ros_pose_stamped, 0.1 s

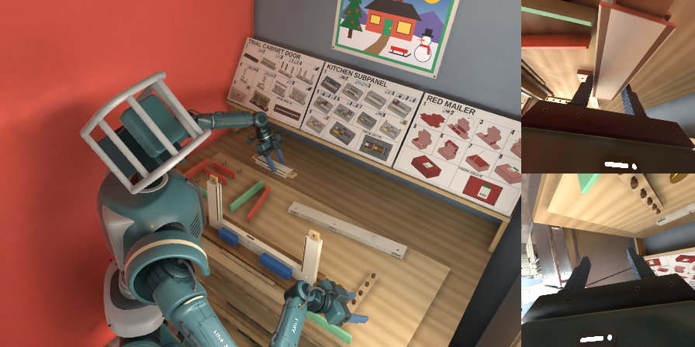R 533 -260 165, 85 0 -53, 0 100 0, 66. L 533 471 125, 31 -43 -85, 82 57 1, 49. Base. Camera 69 -860 1154, 22 76 -61, 96 -26 3
right_pose: {position: {x: 0.5331, y: -0.2599, z: 0.1653}, orientation: {x: -0.001, y: 0.874, z: 0.002, w: 0.487}}
right_gripper: {position: 0.0661}
left_pose: {position: {x: 0.5326, y: 0.4708, z: 0.1251}, orientation: {x: 0.446, y: 0.851, z: -0.125, w: 0.246}}
left_gripper: {position: 0.0493}
base: {forward: 0.0000, left: 0.0000, turn_left: 0.000}

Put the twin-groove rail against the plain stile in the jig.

right_pose: {position: {x: 0.5332, y: -0.2598, z: 0.1653}, orientation: {x: -0.001, y: 0.874, z: 0.002, w: 0.487}}
left_pose: {position: {x: 0.5326, y: 0.4708, z: 0.1311}, orientation: {x: 0.447, y: 0.851, z: -0.126, w: 0.246}}
left_gripper: {position: 0.0397}
base: {forward: -0.0001, left: -0.0001, turn_left: 0.000}
